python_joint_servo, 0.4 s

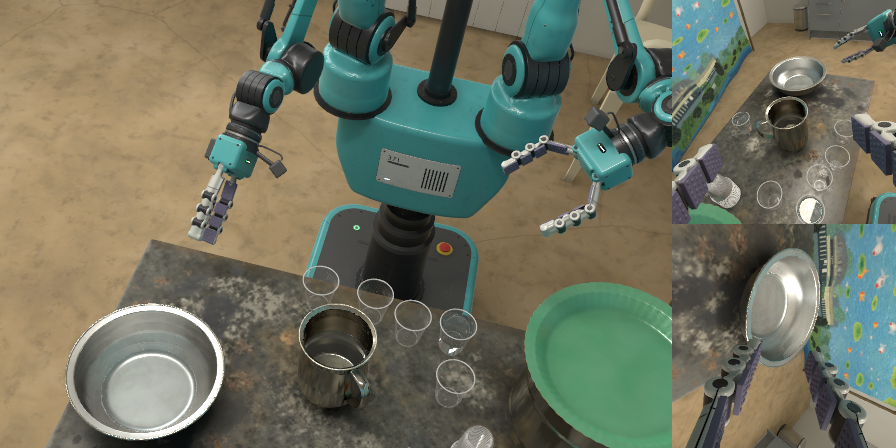R joints 20 14 150 13 39 79, 555 -333 223, 77 -14 -62, 59 -21 78, 45. L joints 25 0 113 61 85 95, 510 159 421, 45 -75 -49, -85 -53 3, 116. Torso joints 125. Camera 1423 -15 1312, -66 -7 -75, -22 97 10
right.servo_j([0.355, 0.236, 2.613, 0.223, 0.689, 1.385])
right.gripper.move(0.045)
left.servo_j([0.442, 0.002, 1.975, 1.062, 1.484, 1.654])
left.gripper.move(0.116)
torso.move(0.125)

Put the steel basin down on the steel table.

finish()
